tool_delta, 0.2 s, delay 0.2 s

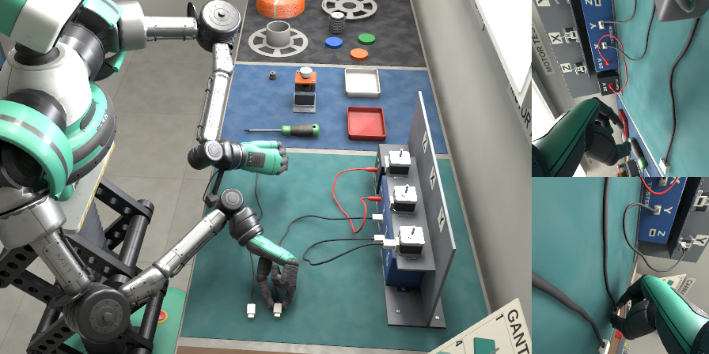R 20 966 663, -2 59 -81, 100 0 -2, 4, tips 16 33 124, 16 58 125, 7 45 62, -10 43 56, -22 42 51. L 15 904 1023, 25 56 79, -96 1 29, 14, tips 15 -27 124, 15 -67 125, 7 -44 74, -10 -40 66, -21 -39 60. Base. Camera 1840, 0 68 73, 100 0 0

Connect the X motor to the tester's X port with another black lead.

R500500500500500500496t502515495i502485494m500500500r500500500l500500500 L499543538477503483501t500501501i499499500m500500500r500500500l500500501 B500500500
